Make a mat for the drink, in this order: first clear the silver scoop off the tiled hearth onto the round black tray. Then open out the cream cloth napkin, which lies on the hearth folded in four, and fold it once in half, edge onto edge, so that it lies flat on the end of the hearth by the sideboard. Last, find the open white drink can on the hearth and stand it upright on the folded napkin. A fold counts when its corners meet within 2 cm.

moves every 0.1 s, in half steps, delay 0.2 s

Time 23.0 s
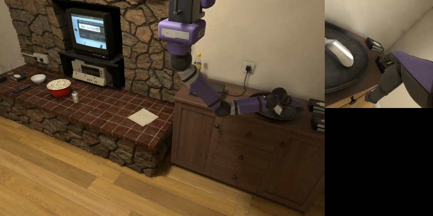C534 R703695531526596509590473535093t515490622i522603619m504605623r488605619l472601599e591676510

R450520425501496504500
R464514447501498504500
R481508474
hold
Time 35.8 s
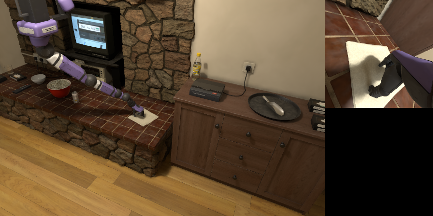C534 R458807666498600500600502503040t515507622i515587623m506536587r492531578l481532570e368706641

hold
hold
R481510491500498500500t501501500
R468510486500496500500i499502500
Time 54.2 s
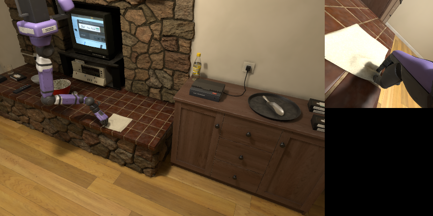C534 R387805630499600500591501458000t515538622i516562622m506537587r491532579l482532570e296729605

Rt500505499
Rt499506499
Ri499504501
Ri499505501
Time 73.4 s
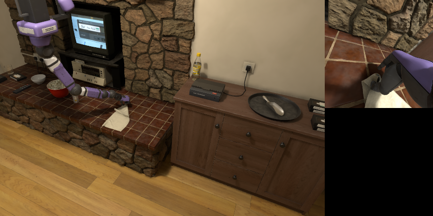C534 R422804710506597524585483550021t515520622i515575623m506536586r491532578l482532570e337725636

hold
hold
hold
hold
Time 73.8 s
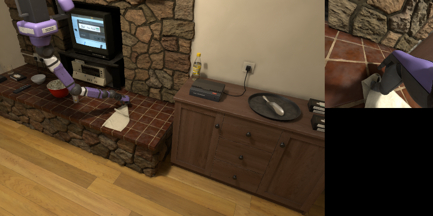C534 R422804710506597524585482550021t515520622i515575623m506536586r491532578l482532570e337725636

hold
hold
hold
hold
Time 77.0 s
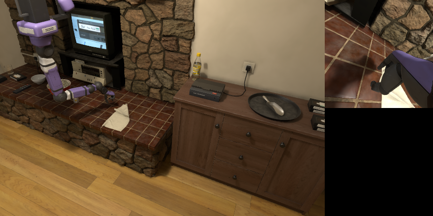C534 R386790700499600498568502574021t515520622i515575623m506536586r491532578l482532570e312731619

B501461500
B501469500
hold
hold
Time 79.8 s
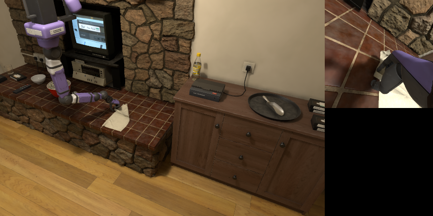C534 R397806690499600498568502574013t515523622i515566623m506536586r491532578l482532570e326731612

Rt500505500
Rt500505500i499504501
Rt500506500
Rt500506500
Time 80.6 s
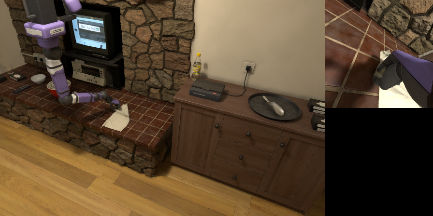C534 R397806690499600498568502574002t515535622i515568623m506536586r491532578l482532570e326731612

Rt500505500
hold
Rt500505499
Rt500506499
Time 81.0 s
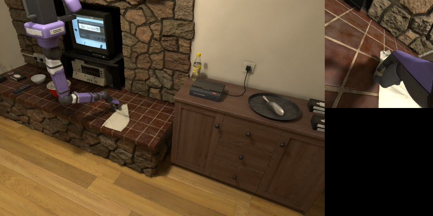C534 R397806690499600498568502574000t515539623i515568623m506536587r491532578l482532570e326731612

hold
hold
Rt499506499
hold
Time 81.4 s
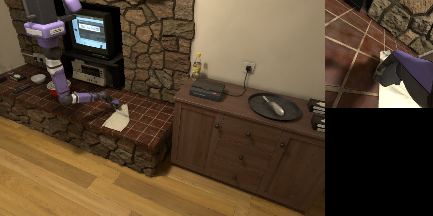C534 R397806690499600498568502574000t516541623i515568623m506537587r491532578l482532570e326731612

Rt499506499
Ri500498500
Rt501519491i503481496m500498498r500499498l501500499
Rt504534479i506465488m500498496r500499496l501499496
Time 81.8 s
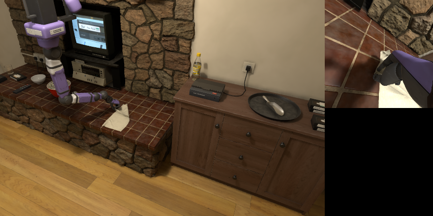C534 R397806690499600498568502574000t516541624i515568623m506537587r491532578l482532570e326731612

Rt507543468i509457478l502499496
Rt506541470i508461478m500498496r500499496l502499496
Rt506541470i508461478m500498496r500499496l502500496
Rt506541470m500498496r500499496l501499496
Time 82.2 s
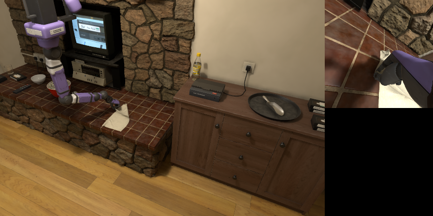C534 R397806690499600498568502574000t517546622i516559622m506538585r491531575l483531567e326731612

Rm501498496r500499496l501499496
Rm501498496r500499496l500499496
Rm501498496r500499496
Rr500499496l500500498
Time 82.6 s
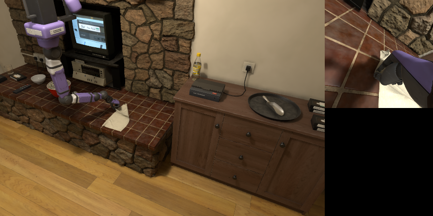C534 R397806690499600498568502574000t517546622i516559622m506537583r492530572l484530562e326731612

Rm500498496r500499496l500501498
R506488501502502499500r500500496
R514460502502504499500t506541470r500500496l500501498
R524432502503506498500m501499496
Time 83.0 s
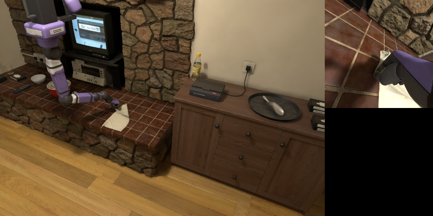C534 R397806690499600498568502574000t517546622i516559622m506537583r492528567l483530558e326731612

R532416504502506496500r500500497
R540414503502506496500m501499496
R551420505504510495500m500499496
R563432509507512493500
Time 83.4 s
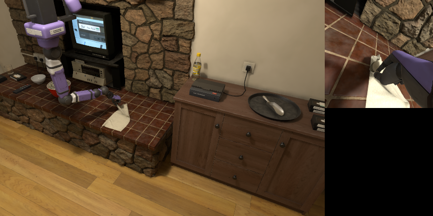C534 R403792690501600500571499571000t517546622i516559622m506537581r492528565l483531556e325731611

R574446510507516490500i509460477m500499496
R584460510507518490500m500499496
R589476510507518490500m501499496
R589492510506518488500m501499496
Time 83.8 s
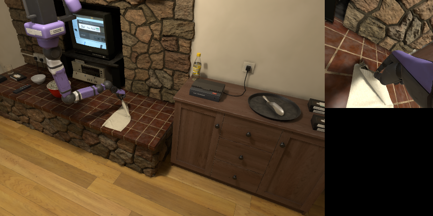C534 R417779692507600505577492563000t517547622i516559622m506537580r492528564l483531556e330730615

R586514509506518488500m501499496
R584532510507518490500m500499496
R585544508509518489500
R577550508507516490500m500499497
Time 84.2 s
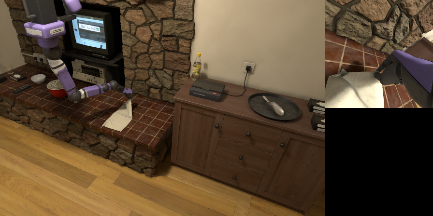C534 R435779695515599508583483553000t517547622i516559622m507536577r492528564l483531556e339729622

R560550508506512491500m500499497
R546548506503508493500m500498498
R534548503502504496500
R528548504t506541469m500498498
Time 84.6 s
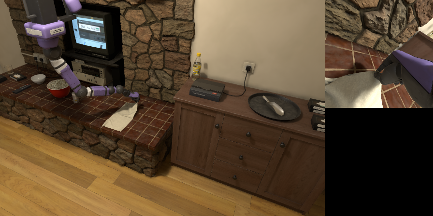C534 R450788697522597511587475543000t517547622i516559622m506536574r492528564l483531556e350725629

R525548504m501499497
R522546504500502500500m501499497
R518544501
R514536502
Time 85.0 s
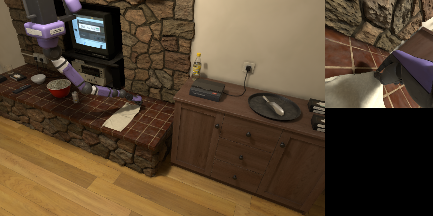C534 R456799697523597511587474542000t517547622i516559622m507534573r492528564l483531556e359720635

Rm500499498
R503506500
hold
R499500498
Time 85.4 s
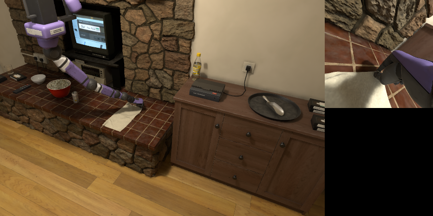C534 R459804698523597511587474541000t518547622i516559622m507534572r492528564l483531556e367714640

Rm500499497
hold
hold
hold
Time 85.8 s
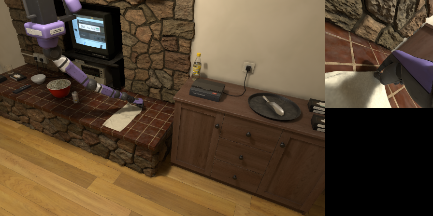C534 R458804697523597511587474541000t518547622i516559622m507534572r492528564l483531556e367714640

hold
hold
hold
hold
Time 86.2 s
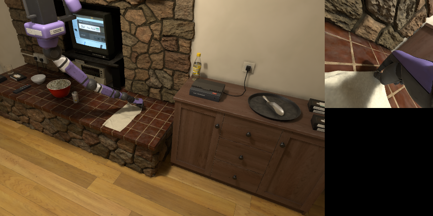C534 R458804697523597511587474541000t518547622i516559622m506534572r492528564l483531556e367714640

hold
Rt504536474i507464481m501499499r500501500l500500502
Rt500514491i503483494m500500503r500501504l501500506
Rt498484500i500507501m500501508r500501506l500500511
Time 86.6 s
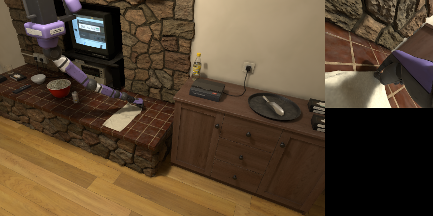C534 R458804697523597511587474541000t518547622i516559622m506534572r492528564l483531556e367714640

Rt497473501i499516502m500502513r499502512l500500509
Rt496471500i498520501m500502511
Rt498481500i499514501m500502507
Rt499494500i499504500m500501504l499501505
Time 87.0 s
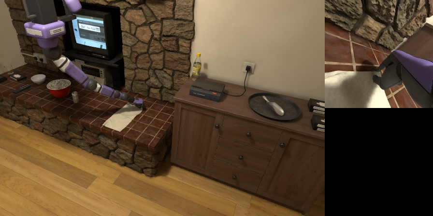C534 R458804697523597511587474541006t516531622i516567623m507535581r492530574l483531565e367714640

hold
Ri500499500
hold
hold
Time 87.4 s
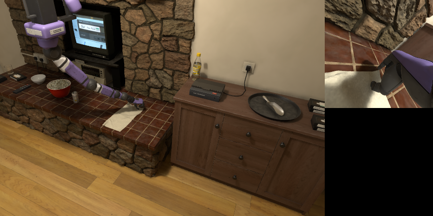C534 R458804697523597511587474541022t514519622i515576623m507536587r491531578l482532570e367714640

R501470502498504501500
R500440503495506504500
R482436516492510506500
R460452537489514508500
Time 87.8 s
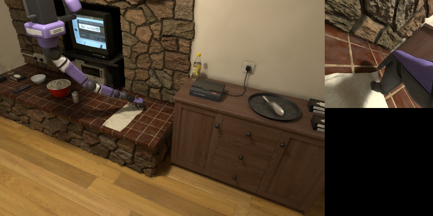C534 R459800698523597510588475540021t514520622i515575623m507536587r491531578l481532570e366716639

R434472555489520513500
R414488558491526519500
R403496551495526524500
R400494546499526523500
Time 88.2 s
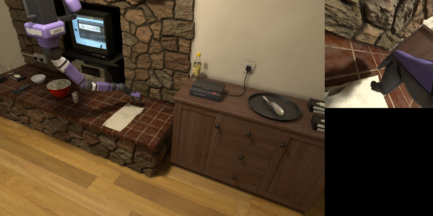C534 R449792705516599501594485531021t514520622i515575623m507536587r491531578l481532570e357719642

R414490538501522519500
R433488527502514516500
R463492514500508510500
hold
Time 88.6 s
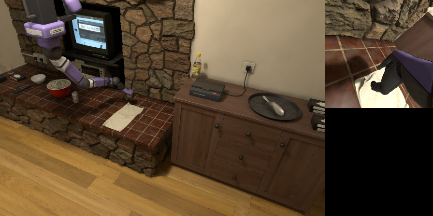C534 R429790713501600500599499515021t514520622i515575623m507536587r491531578l481532570e351718650

R498500501
hold
Rt501502500i500496500
R499502498507508500500t501506500i500492500
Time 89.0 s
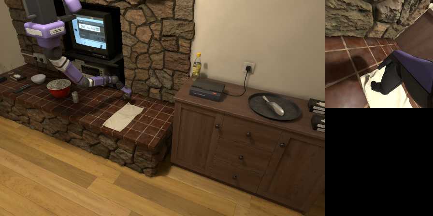C534 R426789714498600499599502512021t514520622i515575623m507536587r491531578l481532570e349717651

R499506498515520497500
R496510495518526494500t500505500
R496512498521528495500t500501499i500497499
R496510498521528495500t500509497i501489498m500499498r500500498l501500499
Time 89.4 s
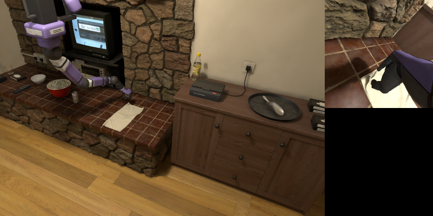C534 R426790714500600506600500504013t515524622i515568623m507536587r491531578l481532570e349718650

R498510497521528495500t500501500i500499500m499500500r501500500l501501501
R496510498521530495500t501511497i502491498m500500498r500500498l501500499
R496510498521530495500t502521492i503480493m500499496r500499496l501500497
R496510498518528494500t499498501i499505501m500500499r500500499l501500499
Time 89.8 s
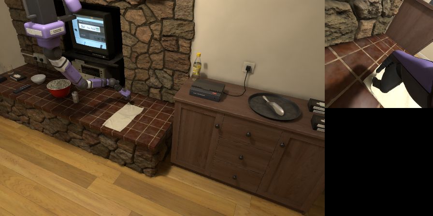C534 R426792714507598520599497483005t515529621i516562622m506536586r492531578l482532570e346719649

R495512496518528494500t499492503m500501502r500500501l500501502
R494512499521528495500l500501502
R496512498521528495500i499506501l500501502
R496514498516526495500
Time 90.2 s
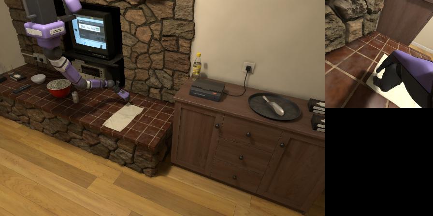C534 R425794714516594532593497463004t515531621i515564622m506536586r492531577l482532569e345719650

R497516500515522497500l500500501
R498520501510514497500
R500526500
R500530500
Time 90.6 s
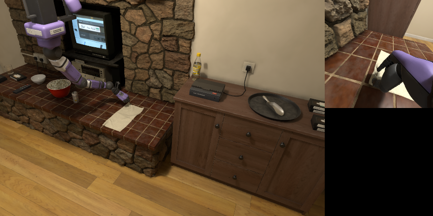C534 R425797714525588540585500447009t515528622i515567623m506537587r491531578l482532570e344718653

R501528502
R500520500
hold
hold
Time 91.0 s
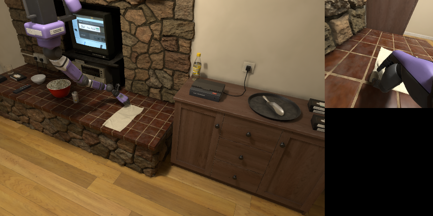C534 R425803714525588540584500446009t515528622i515567623m506537587r491531578l482532570e346715657

hold
Rt500502500i500498500
Rt500506500i501494499
hold
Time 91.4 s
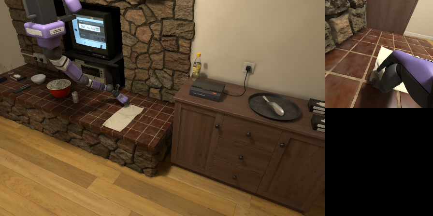C534 R425803714525588540584500446009t515528622i515567623m506537587r491531578l482532570e347714658

Rt500505500
Rt500505500i500501500
Ri500503501
Rt500504500i499507501
